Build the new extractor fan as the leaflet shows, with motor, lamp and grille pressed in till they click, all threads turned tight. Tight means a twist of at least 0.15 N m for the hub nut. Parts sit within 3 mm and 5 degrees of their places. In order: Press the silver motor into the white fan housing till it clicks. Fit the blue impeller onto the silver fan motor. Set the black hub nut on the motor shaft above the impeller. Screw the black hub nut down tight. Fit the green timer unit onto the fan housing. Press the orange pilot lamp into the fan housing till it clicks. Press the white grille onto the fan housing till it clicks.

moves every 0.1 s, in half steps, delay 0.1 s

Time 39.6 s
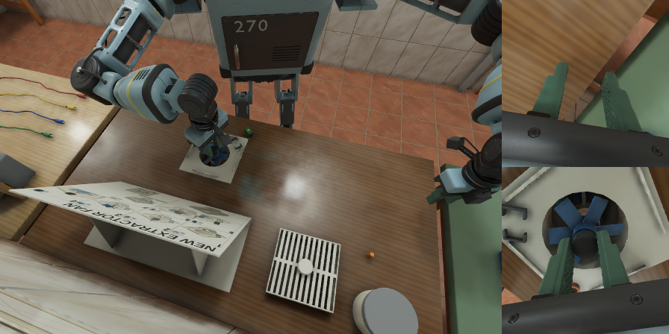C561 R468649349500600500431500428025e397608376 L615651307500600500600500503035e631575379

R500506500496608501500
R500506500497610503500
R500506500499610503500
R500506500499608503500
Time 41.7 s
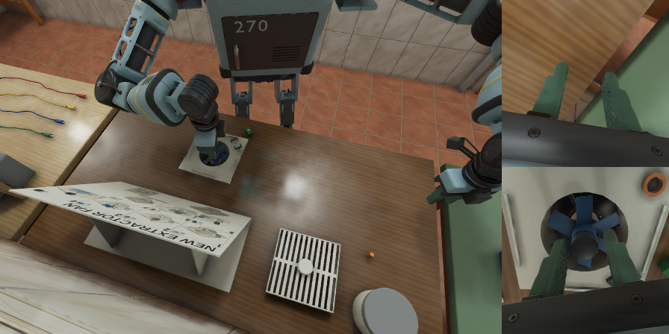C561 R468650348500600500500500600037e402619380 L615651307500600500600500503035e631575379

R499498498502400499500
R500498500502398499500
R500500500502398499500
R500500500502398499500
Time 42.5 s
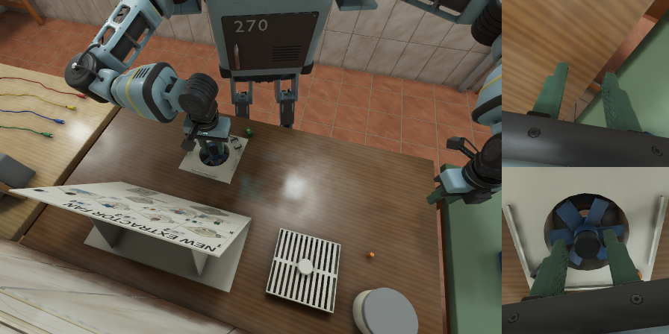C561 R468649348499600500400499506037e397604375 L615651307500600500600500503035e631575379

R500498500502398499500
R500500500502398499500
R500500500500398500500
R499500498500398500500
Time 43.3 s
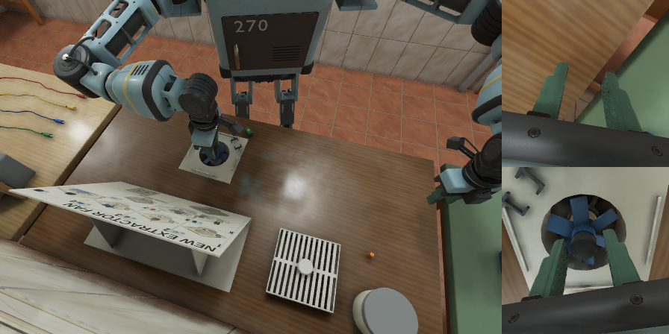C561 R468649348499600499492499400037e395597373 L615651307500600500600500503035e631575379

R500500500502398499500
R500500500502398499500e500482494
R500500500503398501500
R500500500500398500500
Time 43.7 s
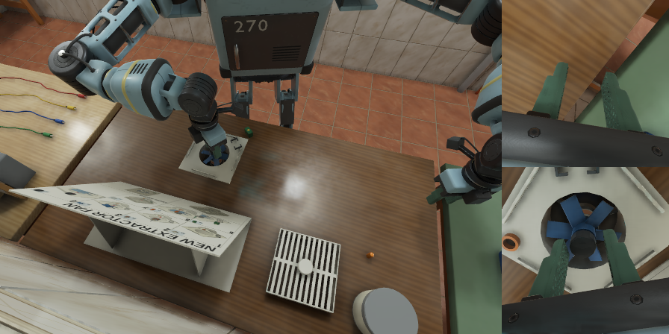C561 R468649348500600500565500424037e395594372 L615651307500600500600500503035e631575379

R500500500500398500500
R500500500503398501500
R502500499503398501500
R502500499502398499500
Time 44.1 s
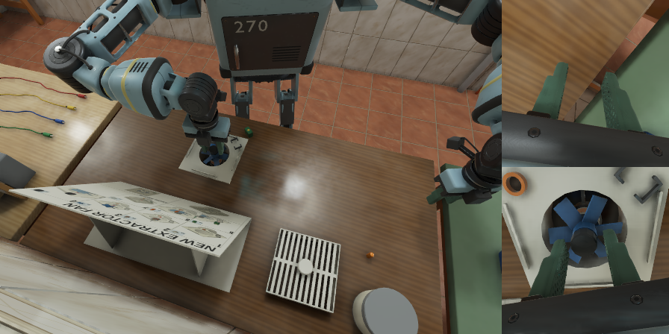C561 R468649348499600500600501491037e395592371 L615651307500600500600500503035e631575379

R500500500502398499500
R498500501502396499500
R500500500500398500500e501484497
R500500500500418500463
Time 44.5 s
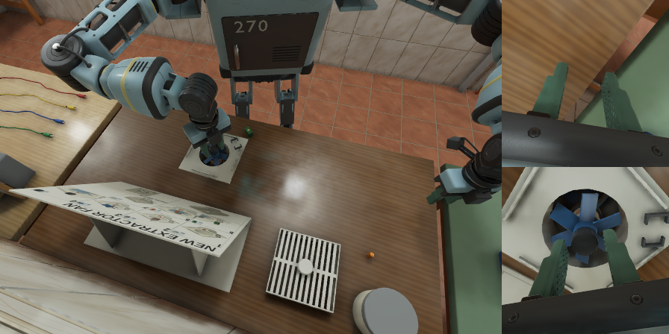C561 R468649348500600500577500564037e395590371 L615651307500600500600500503035e631575379

R500500500500458500500
R500502500
hold
R500502500500520500500
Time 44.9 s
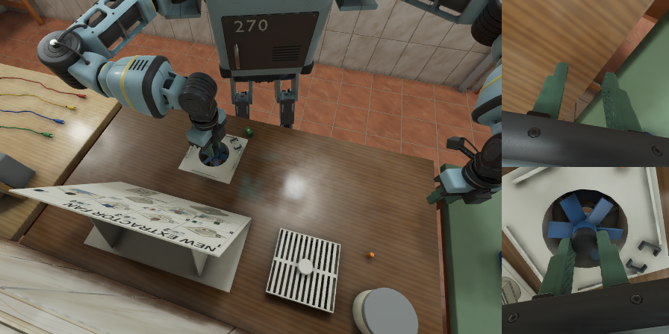C561 R468649348500600500547500588024e395588371 L615651307500600500600500503035e631575379

R500504500500560500500
R500506500500592500500
R500506500498602501500
R501506502498604501500
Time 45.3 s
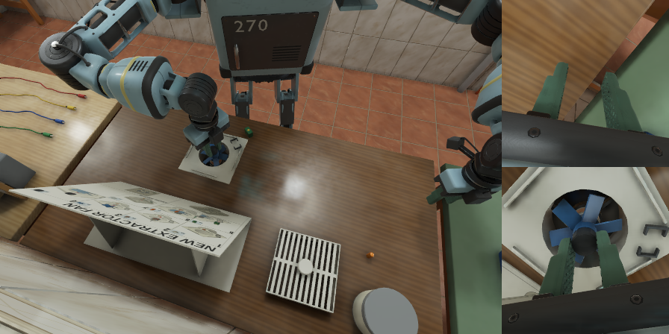C561 R468649348500600500578500563024e395590371 L615651307500600500600500503035e631575379

R501506502498604501500e501510502
R501506502498604501500
R503506501498604501500
R503506501498602501500
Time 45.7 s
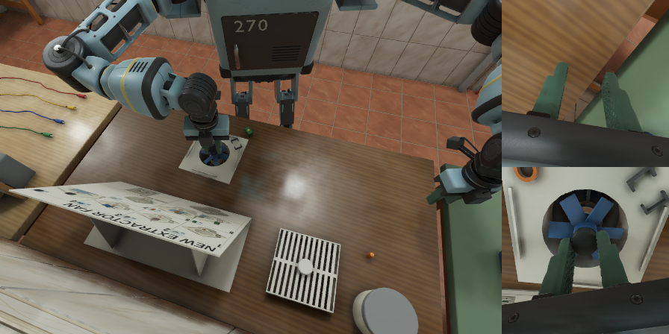C561 R468649348500600500599500490024e395592372 L615651307500600500600500503035e631575379

R502506499498602501500
R500506500497602499500e499510503
R500506500497604499500
R502506499497604499500
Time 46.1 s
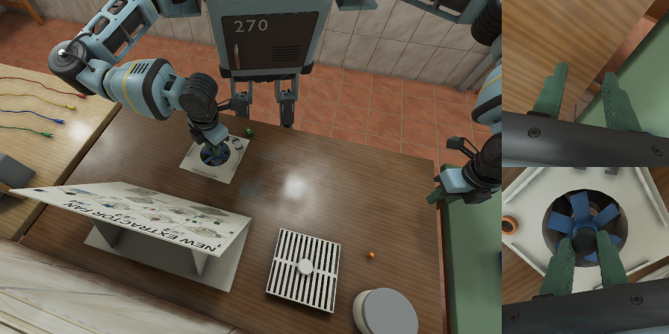C561 R468649348499600500564500423024e395594372 L615651307500600500600500503035e631575379

R501506497497602499500
R501506497498602501500
R499506498498604501500
R499506498496604501500
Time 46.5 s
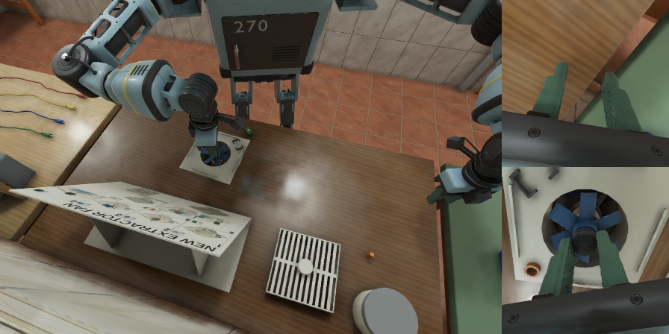C561 R468649349500600501492501400024e396597373 L615651307500600500600500503035e631575379

R499506498496604501500e500510504
R499506498496604501500
R497506497496602501500
R497506497498602501500
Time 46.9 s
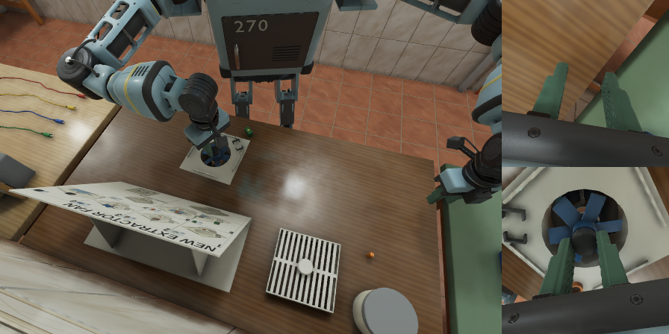C561 R468649349500600500423500436024e396600374 L615651307500600500600500503035e631575379

R497506497499604503500
R497506499499604503500
R497506499499602503500
R497506499499602503500e503512503
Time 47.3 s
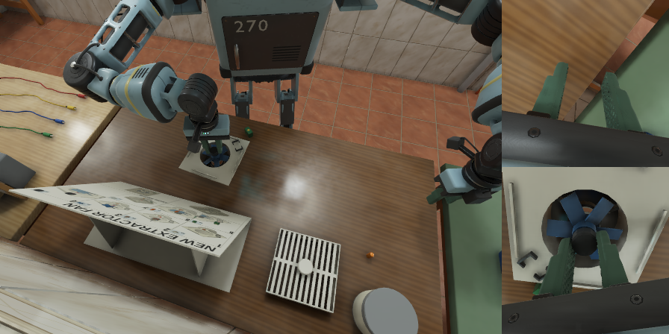C561 R468649348501600500400501508024e396604375 L615651307500600500600500503035e631575379

R496506500499604503500
R496506500499604503500
R496506501499602503500
R496506501499602503500
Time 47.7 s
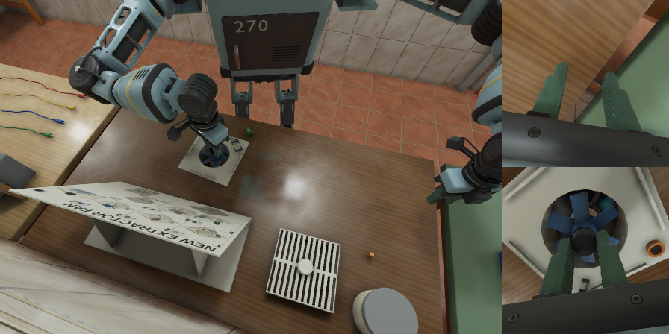C561 R468649348501600500435501576024e397607376 L615651307500600500600500503035e631575379

R497506503501602502500
R499506503501582502500
R499506503500542500500
hold
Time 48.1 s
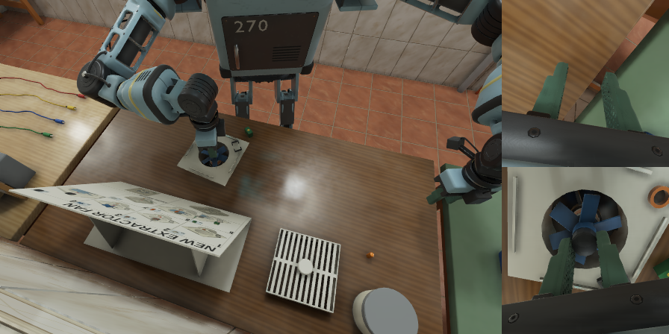C561 R468649348500600499501501600024e399611377 L615651307500600500600500503035e631575379

hold
R499506503500500500513
hold
R501504502500498500500
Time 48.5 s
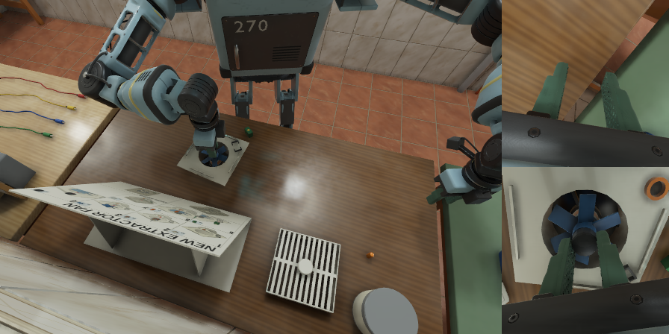C561 R468649348500600500507500600028e399612377 L615651307500600500600500503035e631575379

hold
R499498498500494500500
R497498499500460500500
R497496499502422499500
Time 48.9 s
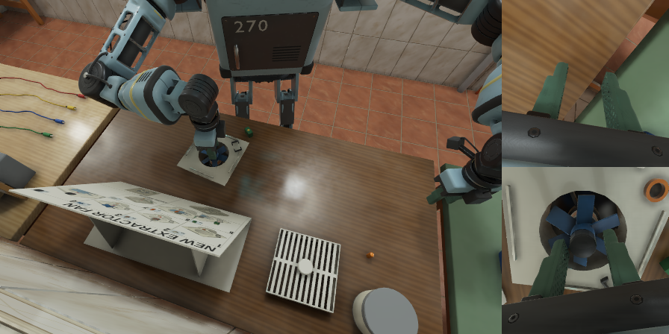C561 R468650348500600500505500600037e399612377 L615651307500600500600500503035e631575379

R497498499502402499500e491474493
R499500498502398499500
R500500500502398499500
R500500500500398500500
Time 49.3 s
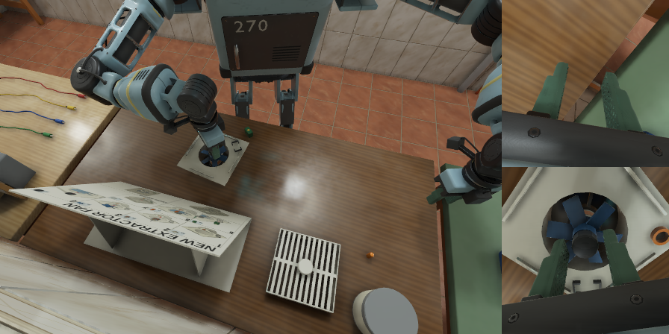C561 R467649348500600500441500581037e397607376 L615651307500600500600500503035e631575379

R500500500500398500500
R500500500502398499500
R500500500502398499500
R500500500502398499500
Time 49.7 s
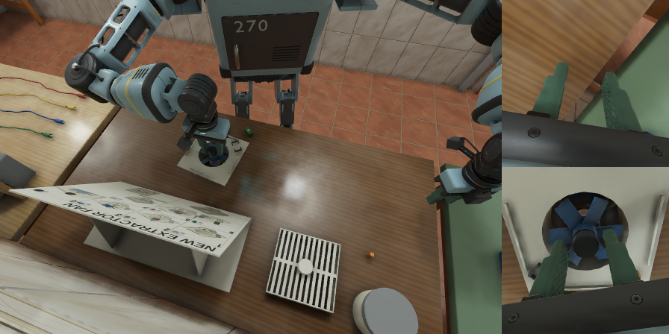C561 R467649348499600500401499516037e396604375 L615651307500600500600500503035e631575379

R500500500502398499500
R500500500502398499500
R500500500502398499500e496480495
R499500498500398500500
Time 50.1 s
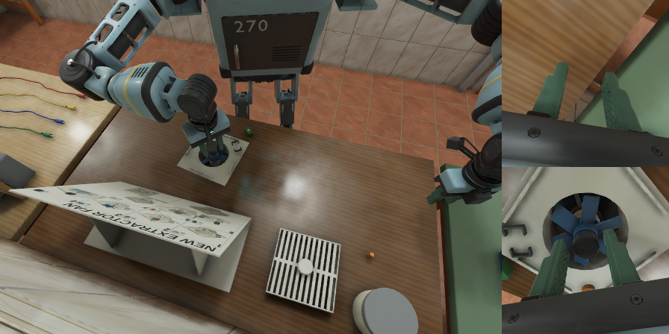C561 R467649348500600500419500442037e396601374 L615651307500600500600500503035e631575379

R499500498500398500500
R500500500502398499500
R500500500502398499500
R500500500502398499500
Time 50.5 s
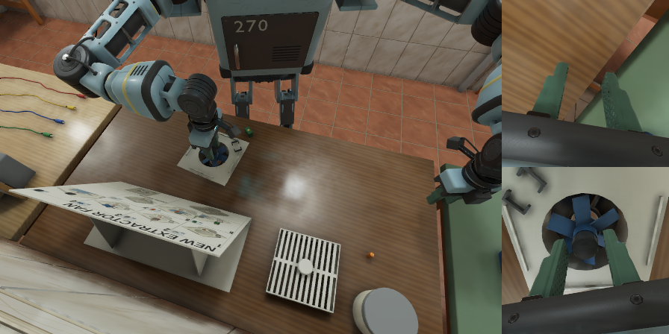C561 R467649348500600500483500401037e395598373 L615651307500600500600500503035e631575379

R501500502502398499500
R500500500502398499500
R500500500501398502500
R500500500500398500500
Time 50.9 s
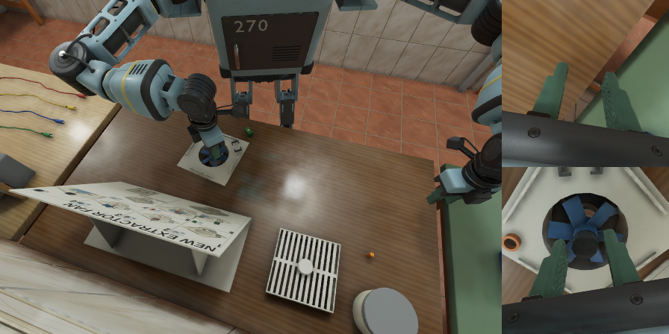C561 R467649348500600500557500418037e395595373 L615651307500600500600500503035e631575379

R502500499502398499500e500482494
R500500500503398501500
R500498500503400501500
R500498500502398499500
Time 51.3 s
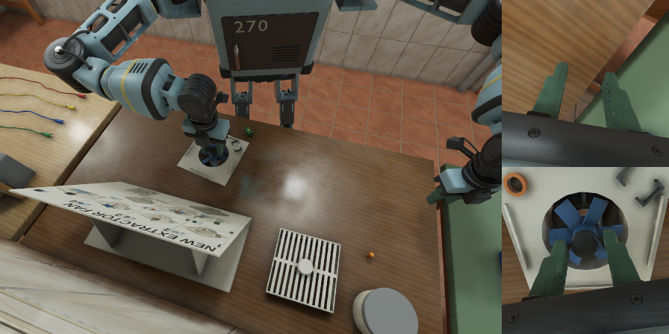C561 R467649348499600500598501482037e395592372 L615651307500600500600500503035e631575379

R500500500502398499500
R500500500500398500500
R502500499500398500500
R500500500503402501463
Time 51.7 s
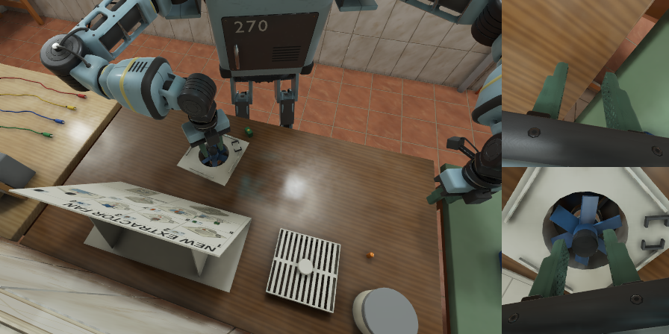C561 R467649348500600500583500556037e394590371 L615651307500600500600500503035e631575379

R500500500503436501500
hold
hold
R500502500500504500500
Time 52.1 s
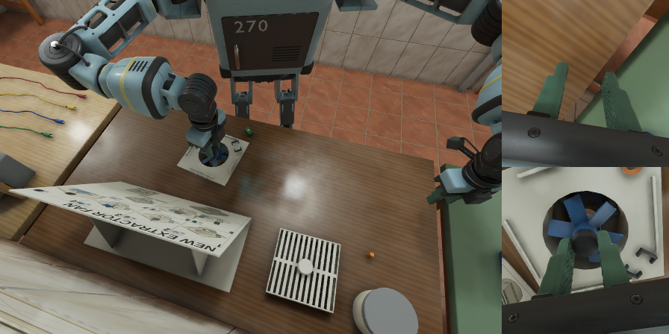C561 R467649348499600500548500588025e395589371 L615651307500600500600500503035e631575379

R500504500500538500500e498498501
R500506500497580499500
R500506500497600499500
R500506500498602501500
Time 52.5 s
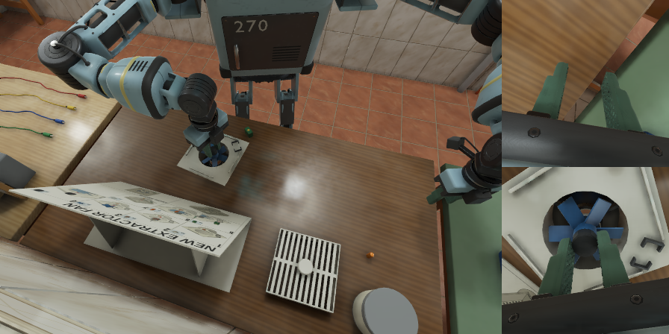C561 R467649348500600500571501570025e395589371 L615651307500600500600500503035e631575379

R500506500500604500500
R500506500498604501500
R501506502498604501500
R501506502497604499500e500510504
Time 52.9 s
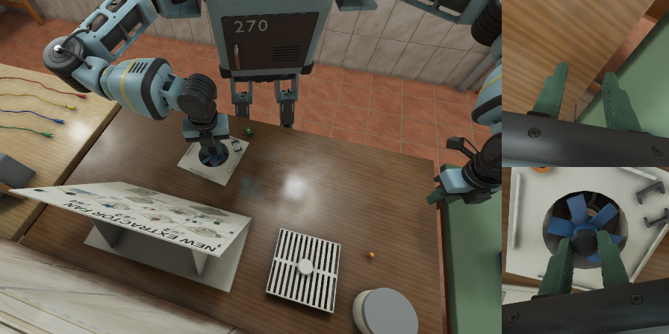C561 R467649348499600500600501500025e395592372 L615651307500600500600500503035e631575379

R501506502497604499500
R503506501500604500500
R503506501499604498500
R500506500497604499500
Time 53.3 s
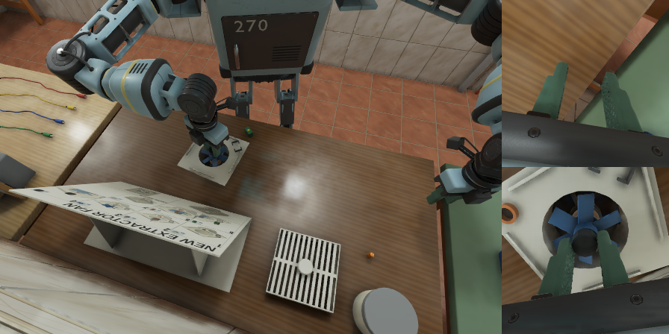C561 R467649348499600500571501430025e395594372 L615651307500600500600500503035e631575379

R500506500498604501500
R500506500498604501500e501510502
R500506500497604499500
R499506498497604499500
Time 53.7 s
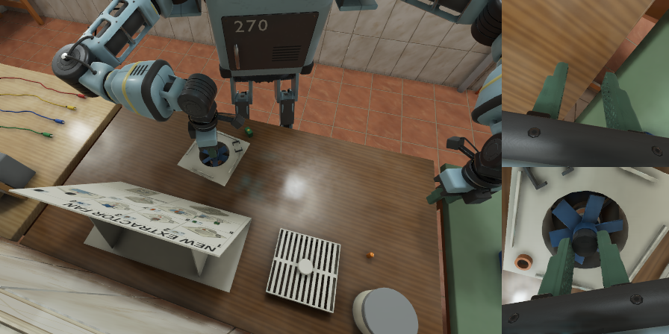C561 R467649348499600500502500400025e395597373 L615651307500600500600500503035e631575379

R499506498498604501500
R499506498496606501500
R499506498496604501500
R499506498498604501500
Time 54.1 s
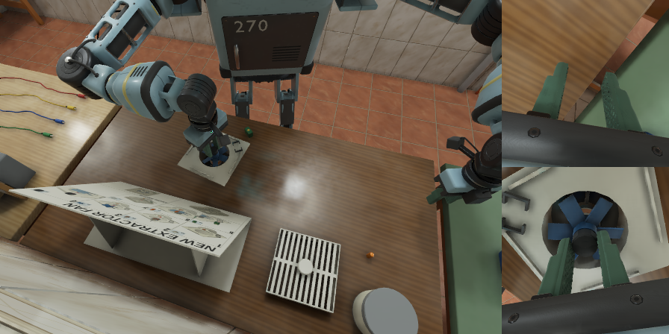C561 R467649348500600500430500428025e395600374 L615651307500600500600500503035e631575379

R499506498498604501500e503512503
R499506498499604503500
R497506499499604503500
R497506499499604503500
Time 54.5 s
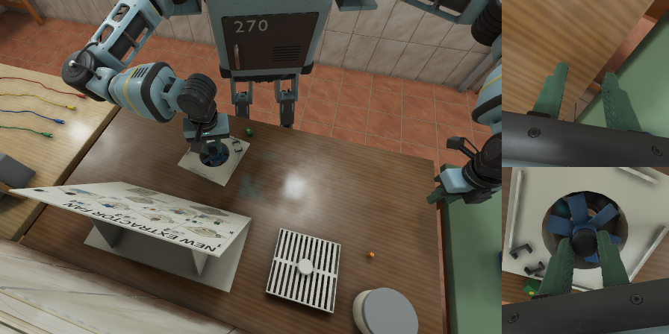C561 R468649348500600500400500498025e396603375 L615651307500600500600500503035e631575379

R497506499499604503500
R497506499499604503500
R497506499499604503500
R497506499499604503500e504514505
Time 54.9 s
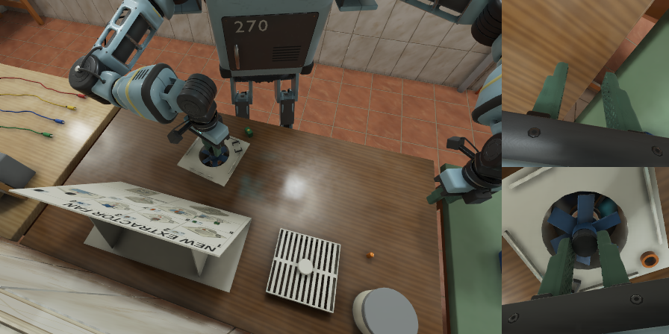C561 R468649348501600500427500568025e397607376 L615651307500600500600500503035e631575379

R496506500499604503500
R496506501499600503500
R498506501501566502500
R498506501500526500500
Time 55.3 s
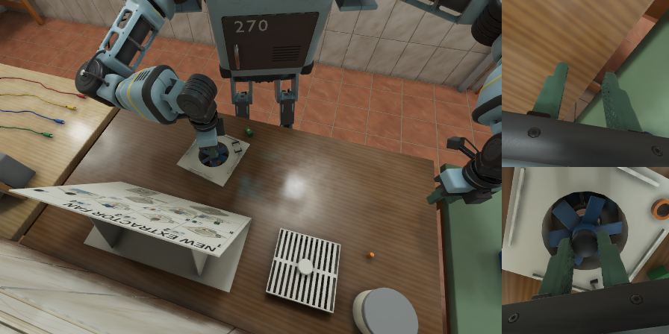C561 R468649348500600500495500600025e398611377 L615651307500600500600500503035e631575379

hold
hold
R498506501501500502512
hold
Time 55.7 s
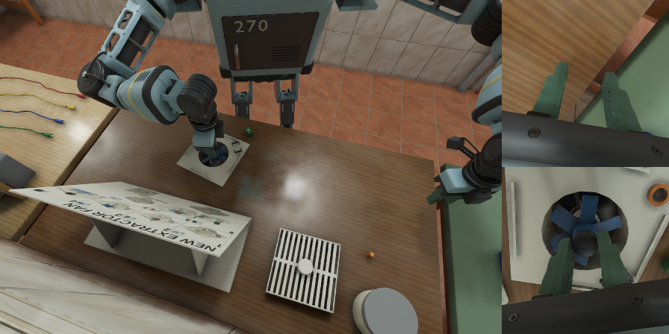C561 R468649348500600500506500600025e398612378 L615651307500600500600500503035e631575379

hold
hold
R500498500500482500500
R500498500500444500500
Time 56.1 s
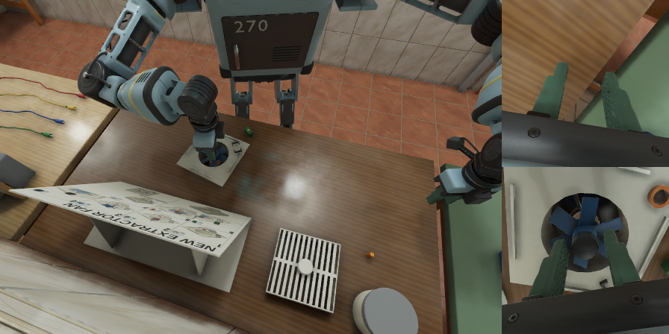C561 R467650348499600500506500600037e399612378 L615651307500600500600500503035e631575379

R499498498501416497500
R499498498502408499500
R500498500502406499500
R500500500502404499500
